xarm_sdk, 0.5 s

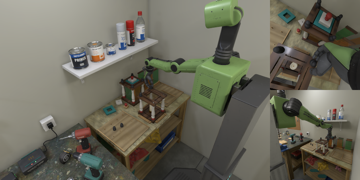R 637 -162 238, -58 4 -82, 81 -7 -58, 37, tips 15 21 124, 24 73 126, 7 73 125, -10 40 66. Base. Camera -215 698 1067, 63 -51 -58, -65 -76 -5
arm.set_servo_cartesian([636.9, -161.6, 237.9, -144.7, 0.2, 85.6])
arm.set_gripper_position(329)
arm.move_thumb(14.6, 20.6, 124.1)
arm.move_index(24.0, 72.9, 125.6)
arm.move_middle(6.6, 72.8, 125.4)
arm.move_ring(-10.0, 40.3, 66.2)
base.move(0.0, 0.0, 0.0)

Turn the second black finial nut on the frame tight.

arm.set_servo_cartesian([635.1, -158.0, 237.5, -144.9, 0.0, 151.8])
arm.move_thumb(14.8, 20.4, 124.1)
arm.move_index(24.0, 73.1, 125.4)
arm.move_middle(6.6, 72.7, 125.4)
